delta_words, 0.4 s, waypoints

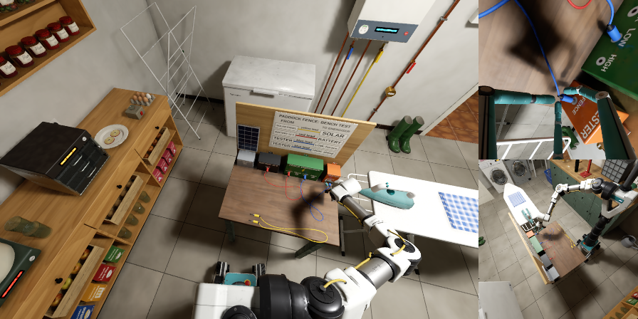R 586 1154 559, 10 90 43, 21 -44 87, 23, tips 0 -13 167, 18 10 200, -17 10 199. Base. Camera 2001, -1 83 56, 100 1 0

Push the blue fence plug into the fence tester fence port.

R near 1 tipaway 0 close 9t500500500i490495500m512494500 B500500500
